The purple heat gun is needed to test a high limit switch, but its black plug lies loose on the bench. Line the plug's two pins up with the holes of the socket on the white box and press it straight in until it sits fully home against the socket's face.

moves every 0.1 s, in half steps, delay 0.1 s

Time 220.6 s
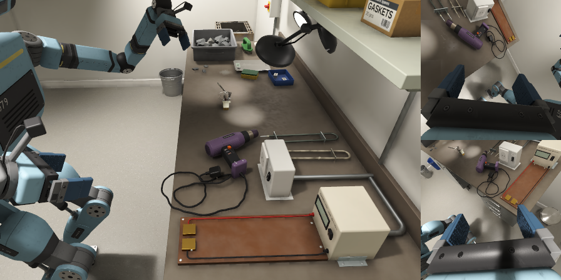C537 R431603356555555563575501434094e339644294 L467595522534563430437460434094e393639591

hold
R506504506500502500500
R513510515500504502500
R526518528498508502500
R541526543498514502497
R550534554498518504500
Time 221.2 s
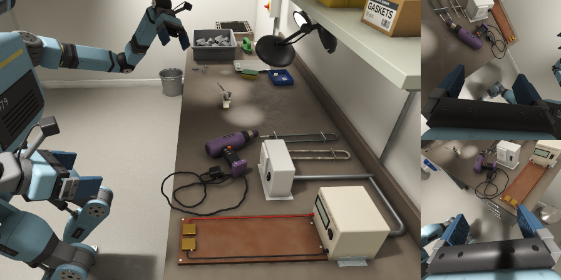C537 R436606360557556560572501430094e340642293 L467595522534563430437460434094e393639591

R556538560498520504495e559500516
R560540564498522504500e574522531
R561542567498522504500e581532544
R560542564498520504500e581536552
R560540564498520504497
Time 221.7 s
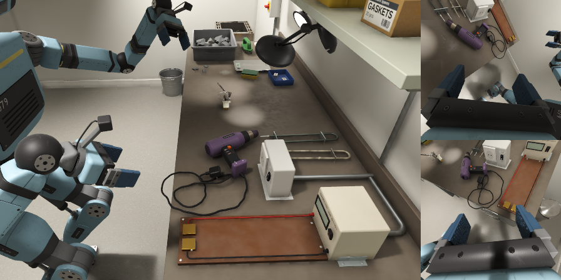C537 R452617377565560547557502418089e357643299 L467595522534563430437460434094e394639591

R560542564498522504500
R559542566498522504500
R559540566498522504500
R560540564498522504496
R560542564498520504500
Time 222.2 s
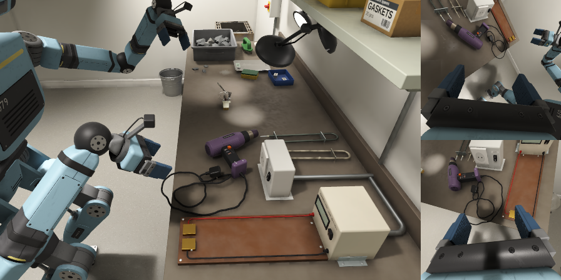C537 R468628395570564532540502408082e378652316 L467595522534563430437460434094e394639591

R559542566498520504500
R558542564496522506500
R558540564496522506497
R554540562497520510500
R548540558497516516500
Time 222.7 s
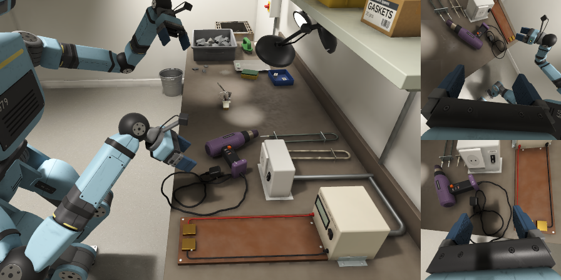C537 R485639412571568516521500402079e393657337 L467595522534563430437460434094e394639591

R540542551496512522500
R535540545496510528496
R533538542498510532500e542472559
R531538542498510534500e545454547
R529538540496508534500e543454549
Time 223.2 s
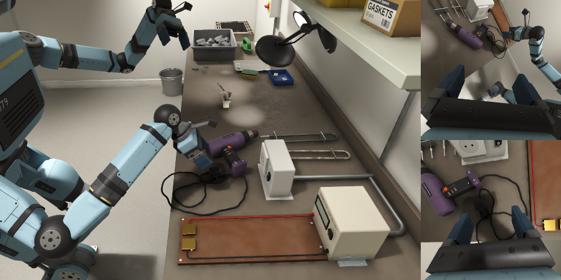C537 R495651425553584506510501400075e406654356 L467595522534563430437460434094e393639591

R531536538496508534496e536466563
R529536538498508532500
R527532538498506530500
R520526529498506522500
R513516519499504514500
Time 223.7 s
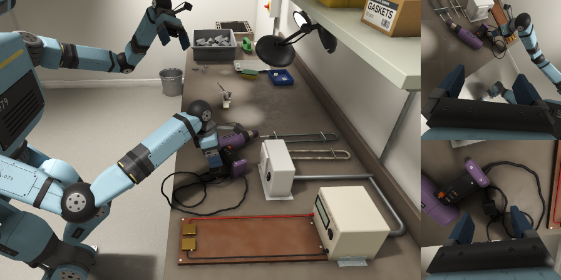C537 R503660436525597501502500400071e416644374 L467595522534563430437460434094e394639591

R507508511499502508500
hold
hold
hold
hold
hold
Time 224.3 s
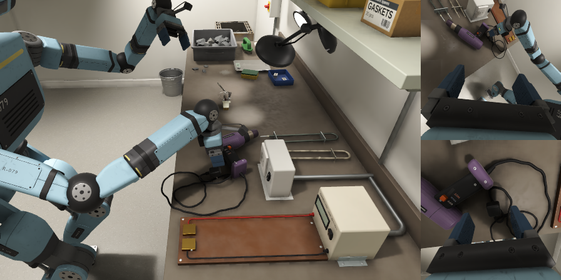C537 R505662438521598500501500400071e418641379 L467595522534563430437460434094e393639591

R498506500500500506497
R498512500499500514493
R498520498500500522500
R496524498500498528491
R496526498498498532500
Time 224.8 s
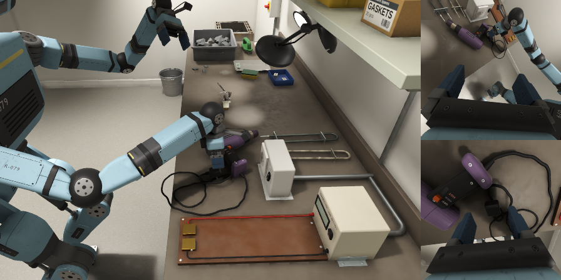C537 R504666437508600500501500400060e418640382 L467595522534563430437460434094e394639591

R496526498498500532496
R496526500500500530500
R496526498500500526495
R496524498499500518500
R496522500499498510500
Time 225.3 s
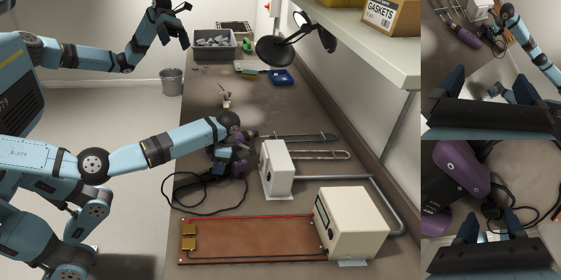C537 R503673437480598500502500400051e421632394 L467595522534563430437460434094e394639591

R500516500
R502512500500500500500
R500506500
hold
hold
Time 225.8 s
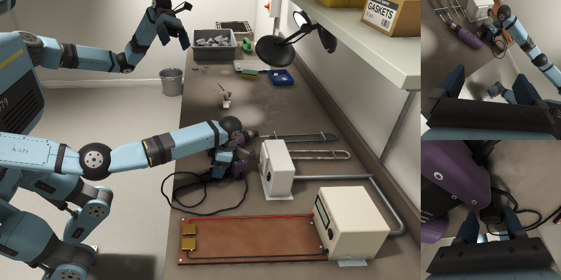C537 R503676437477597499502500400051e421631398 L467595522534563430437460434094e394639591

R500500500500500500460
R500500500500500500460
R500500500500500500460
R500500500500500500460
R500500500500500500490
R500500500500500500490
R500500500500500500490
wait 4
R500490496
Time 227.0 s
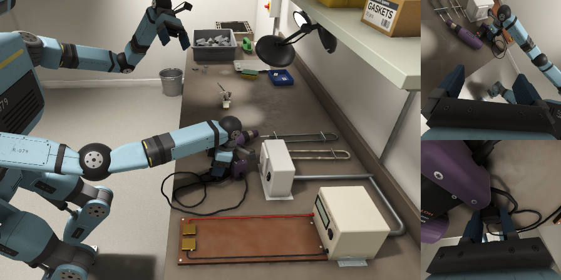C537 R503676437477597499502500400035e421631397 L467595522534563430437460434094e394639591

R501478492500500498500
R501462482501500490500
R504450472501500484500
R506446470502502478500
R508450474500502472500e492520443
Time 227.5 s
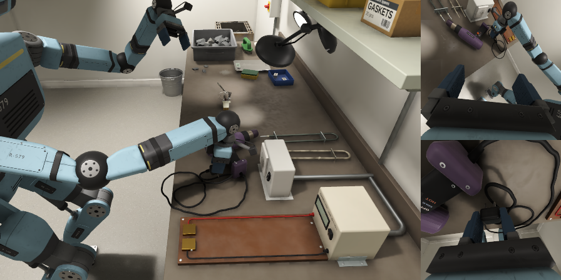C537 R503669433484599500502500400035e421633389 L467595522534563430437460434094e394639591

R511458485500500466500e489522451
R515464493500500466500e489518459
R514470497500500466500
R516474497500500466500
R520482499500500466500
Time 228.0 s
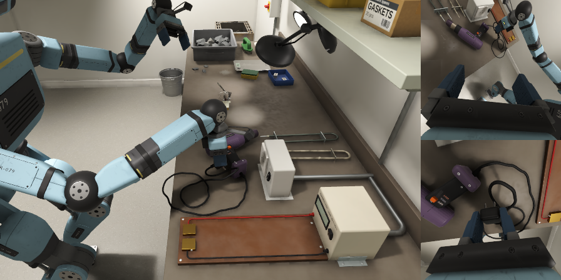C537 R506657429515599500501500400035e419638376 L467595522534563430437460434094e394639591

R526490502500500466500
R530496500501500464500
R532500500501500464500
R532500502500502466500e493506481
R532500502500502466500e496494474
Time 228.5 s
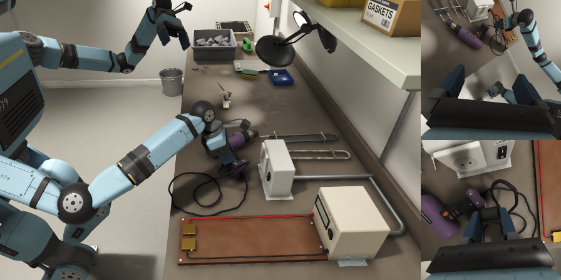C537 R514655429547588500501499400035e416641370 L467595522534563430437460434094e394639591

R532500500501500464500e496490468
R532502500503500464500e498490472
R530500500502500466500e500488476
R526498502500500470500e501486482
R520498501500500478500e501486486
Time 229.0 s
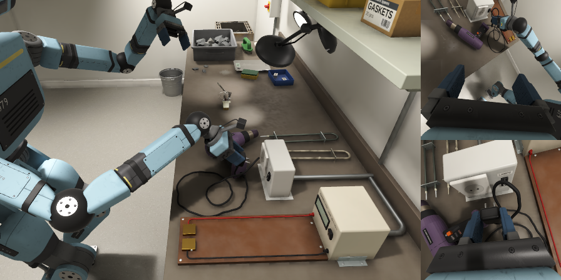C537 R523655429573568500500500400035e416639363 L467595522534563430437460434094e393639591

R512500501501500484500e503490492
hold
R502498500
hold
hold
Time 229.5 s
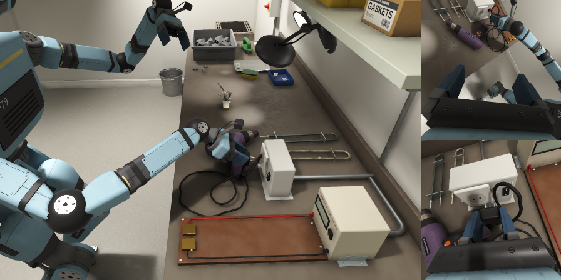C537 R526655430581559500500500400035e416637361 L467595522534563430437460434094e393639591

hold
R510506499
R522514500500498502500
R532522502500496504500
R536524507
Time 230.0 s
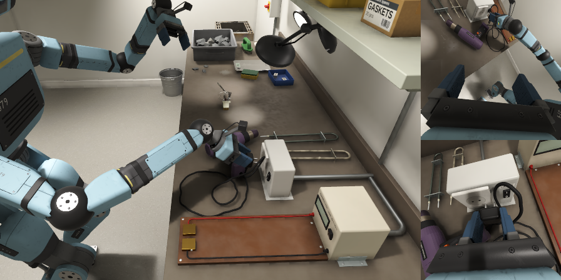C537 R529657429580560501501500400035e417636363 L467595522534563430437460434094e393639591

R525522514500498496500e510490525
R510518525501498490500e509486515
R500514528499500488500e507484509
R498512530499500488500e507488511
R498510526501500490500e505492510
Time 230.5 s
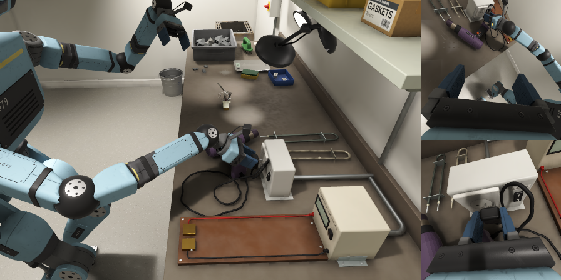C537 R534662435584555501502500400035e419633369 L467595522534563430437460434094e393639591

R500508522503500492500e503494510
R499504514e504492506
R499504508500498498500e504490502
R500500502
hold
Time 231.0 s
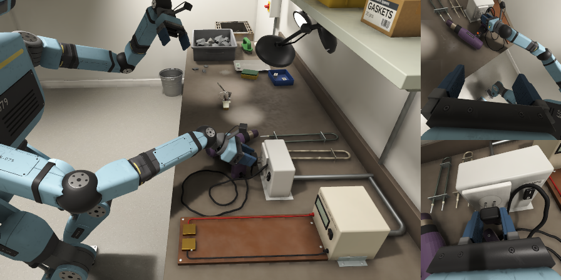C537 R534664439586550502502500400035e420631371 L467595522534563430437460434094e394639591

hold
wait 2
R500502500498500498500e502492500
R504502498e504486500
R508500499500500498500e506484504
R510500501e505488508
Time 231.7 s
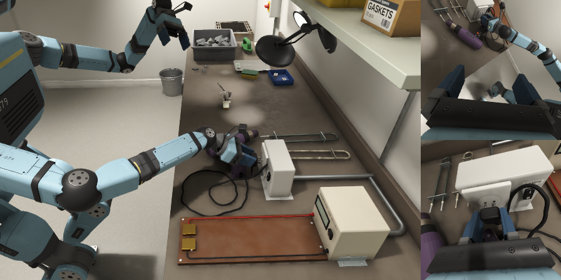C537 R534665439587550502502500400035e421629371 L467595522534563430437460434094e393639591

R510500501
R510502501
R514502499
R516502499
R516502499
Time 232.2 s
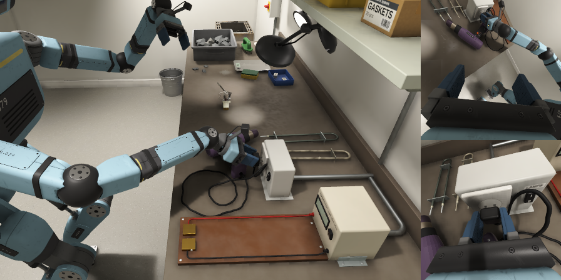C537 R536664439587549502502500400035e421628373 L467595522534563430437460434094e393639591

R514502501
R516502499
R520502499
R524502500
R526502500
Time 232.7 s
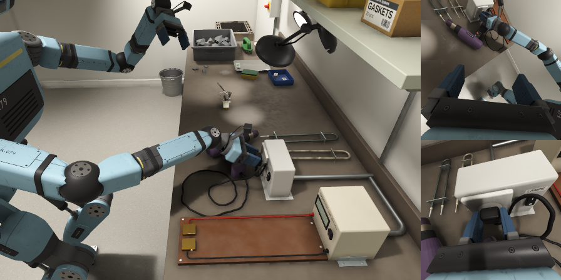C537 R538664439586550502502500400035e422627375 L466595522534563430437460434094e393639591

R528502500
R504504500500500500500
hold
hold
R504502500
